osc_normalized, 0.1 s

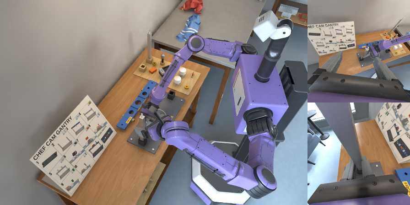R 596 144 85, 29 76 -58, 93 -37 0, 21. L 550 315 407, 51 -57 -64, -75 -67 0, 94. Camera 488 899 1269, 5 -63 -78, -100 -9 1

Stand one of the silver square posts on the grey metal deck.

[0.000, 0.000, 0.000, 0.000, 0.000, 0.000, 0.29, 0.000, 0.000, 0.000, 0.000, 0.000, 0.000, -1.00]
